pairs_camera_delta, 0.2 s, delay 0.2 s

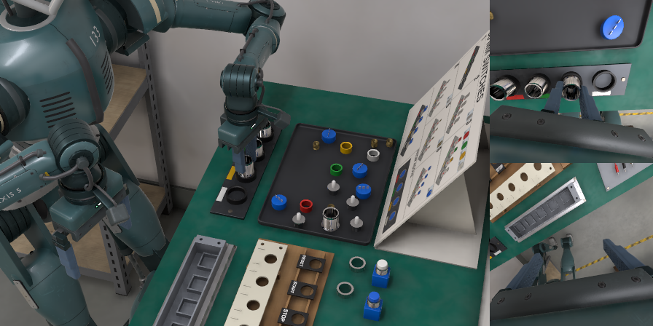R -227 128 1273, 4 73 68, -57 58 -58, 110. L 1 -3 1680, 5 73 68, -55 59 -59, 29. Base. Camera 1195, -4 -73 -68

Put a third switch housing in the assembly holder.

R: position x=+0 y=+0 z=+0 | L: position x=+1 y=+6 z=+6 rotation rx=-0.1 ry=+0.0 rz=-0.1 grip=-3
